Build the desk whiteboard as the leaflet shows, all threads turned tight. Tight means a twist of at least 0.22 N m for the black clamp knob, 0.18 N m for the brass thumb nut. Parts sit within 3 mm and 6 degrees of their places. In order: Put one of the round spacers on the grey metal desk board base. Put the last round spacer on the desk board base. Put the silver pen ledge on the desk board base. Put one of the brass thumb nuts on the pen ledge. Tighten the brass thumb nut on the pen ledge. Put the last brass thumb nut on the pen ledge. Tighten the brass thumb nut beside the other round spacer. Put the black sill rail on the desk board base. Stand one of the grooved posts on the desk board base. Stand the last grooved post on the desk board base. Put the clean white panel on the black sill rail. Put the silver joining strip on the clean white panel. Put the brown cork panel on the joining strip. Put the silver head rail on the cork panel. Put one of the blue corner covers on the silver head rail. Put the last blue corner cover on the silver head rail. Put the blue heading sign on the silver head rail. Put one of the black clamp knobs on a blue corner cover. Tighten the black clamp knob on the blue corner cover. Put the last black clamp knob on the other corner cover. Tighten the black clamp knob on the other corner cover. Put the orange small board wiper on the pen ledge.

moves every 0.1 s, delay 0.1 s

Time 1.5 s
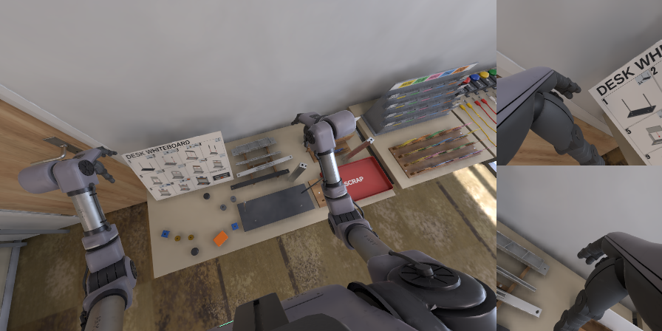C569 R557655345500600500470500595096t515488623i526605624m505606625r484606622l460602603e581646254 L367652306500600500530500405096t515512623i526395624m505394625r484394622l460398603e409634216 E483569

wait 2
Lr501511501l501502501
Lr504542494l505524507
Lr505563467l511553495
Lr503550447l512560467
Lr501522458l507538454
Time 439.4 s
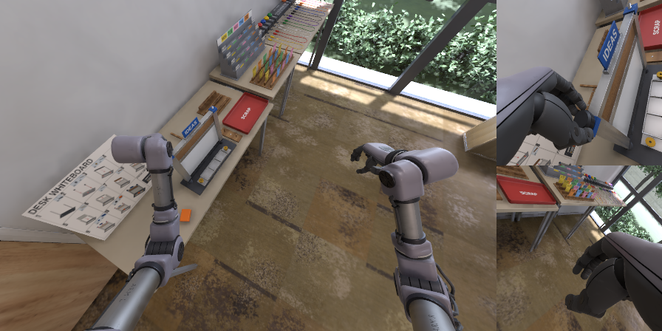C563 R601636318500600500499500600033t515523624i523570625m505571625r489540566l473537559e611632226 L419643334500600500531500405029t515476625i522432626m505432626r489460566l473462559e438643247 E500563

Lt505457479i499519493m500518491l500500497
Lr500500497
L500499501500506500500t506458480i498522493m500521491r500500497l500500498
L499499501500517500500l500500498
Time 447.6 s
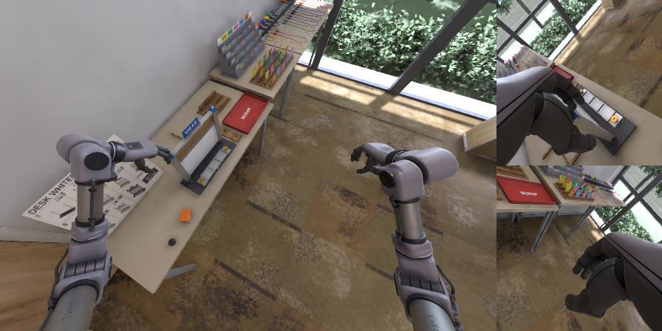C563 R601636318500600500499500600033t515523624i523570625m505571625r489540566l473537559e611632226 L417641316500600500426500433050t515485625i523421625m505421625r489460566l473463559e393632231 E500563

L496539464500485499500
L495539464500485499500
L495540463500485500500
L496539464500485500500
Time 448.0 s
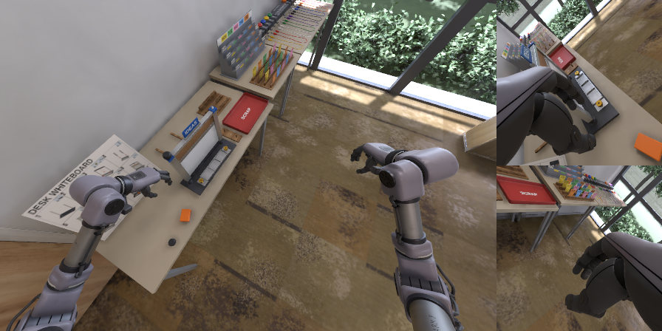C563 R601636318500600500499500600033t515523624i523570625m505571625r489540566l473537559e611632226 L415661298500600500446500416050t515485625i523421625m505421625r489460566l473463559e382627198 E500563

L496539464500485500500
L495539463500485500500
L495540463500485500500
L496540463500485500500
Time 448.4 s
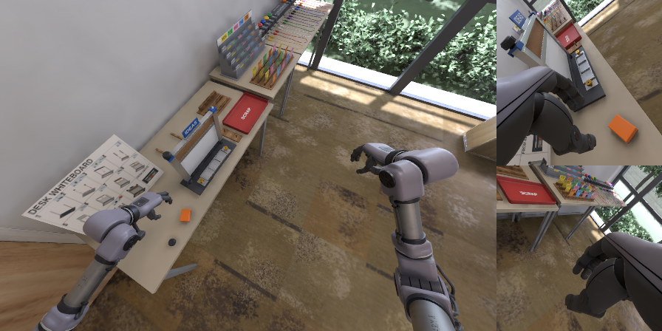C563 R601636318500600500499500600033t515523624i523570625m505571625r489540566l473537559e611632226 L413676284500600500464500407050t515485625i523421625m505421625r489460566l473463559e384626182 E500563

L496540463500484500500
L495540463500484500500
L495539464500485501500
L496535468499487501500
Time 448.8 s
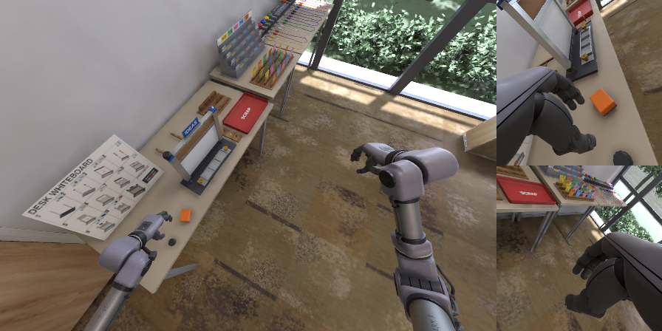C563 R601636318500600500499500600033t515523624i523570625m505571625r489540566l473537559e611632226 L411693268501600501487501401050t515485625i523421625m505421625r489460566l473463559e398630164 E500563

L498526476500490500500
L498517485500494500500
L498508493500497500500
hold
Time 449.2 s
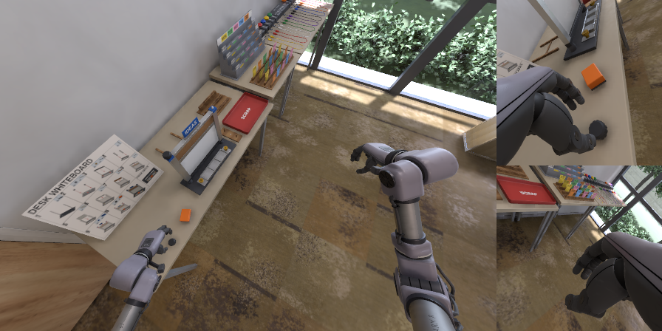C563 R601636318500600500499500600033t515523624i523570625m505571625r489540566l473537559e611632226 L410705257500600500503500400050t515485625i523421625m505421625r489460566l473463559e409632155 E500563

hold
L500501501
L500508501
L500515500
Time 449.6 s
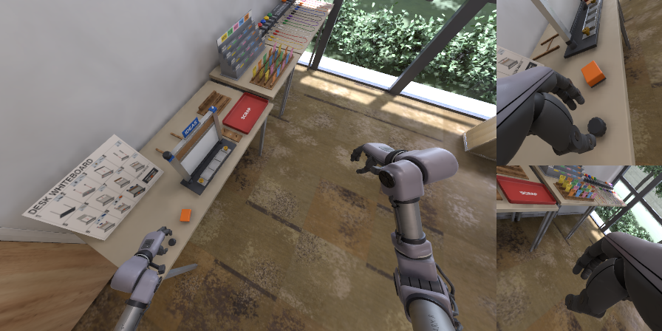C563 R601636318500600500499500600033t515523624i523570625m505571625r489540566l473537559e611632226 L410706256500600500504500400050t515485625i523421625m505421625r489460566l473463559e410632155 E500563

L501521500
L501523501
L500519501
L500513500
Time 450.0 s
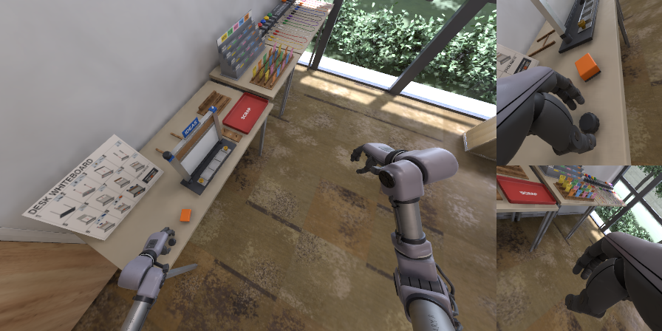C563 R601636318500600500499500600033t515523624i523570625m505571625r489540566l473537559e611632226 L410714256500600500504500400050t515485625i523421625m505421625r489460566l473463559e415636157 E500563

L500507499
hold
hold
Lt500498500i500502500m500502500
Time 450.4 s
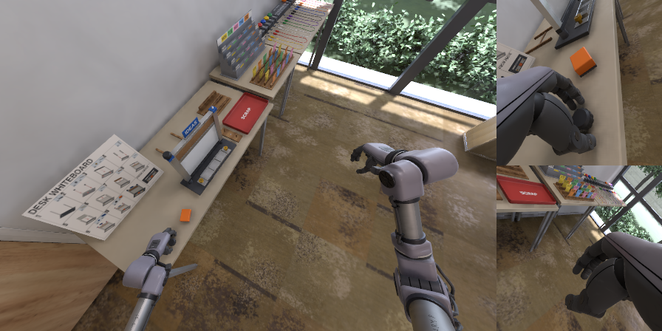C563 R601636318500600500499500600033t515523624i523570625m505571625r489540566l473537559e611632226 L410718256500600500504500400050t515485625i523421625m505421625r489460566l473463559e417638158 E500563

Lt500495500i500505500m500505500
Lt500494500m500505500
Lt500495500i500505500m500505500
Lt500495500i500505500m500505500
Lt500496500i500505500m500505500
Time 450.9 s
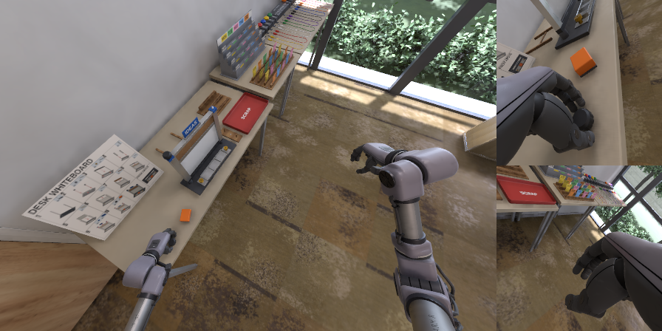C563 R601636318500600500499500600033t515523624i523570625m505571625r489540566l473537559e611632226 L410718256500600500504500400038t515479625i523426625m505427625r489460566l473463559e417638158 E500563

Lt500495500i500505500m500505500
Lt500495500i500505500m500505500
Lt500498500i500505500m500505500
Lt500494498i500502499m500502499
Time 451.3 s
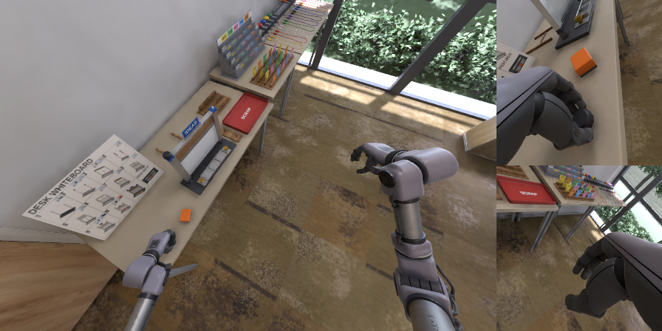C563 R601636318500600500499500600033t515523624i523570625m505571625r489540566l473537559e611632226 L410718256500600500504500400029t515476625i522432626m505432626r489460566l473463559e417638158 E500563

Lt501482495i500507498m500506497r500499498l500499498
Lt503472490i499511496m500511495r500500497l500500497
L500499500t503472490i499514496m500513494r500500497
L500496500i499515496m500514495r500500497l500500498
